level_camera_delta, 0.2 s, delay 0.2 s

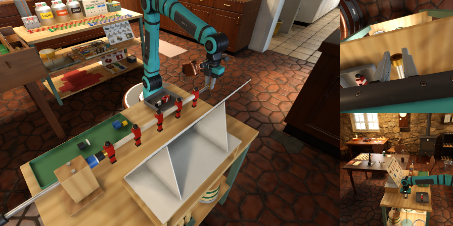R 206 546 830, 0 100 0, 70 0 -72, 22. Base. Camera 672, 0 66 75, 100 0 0

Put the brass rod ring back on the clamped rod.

R448500449500500500490 B500500500
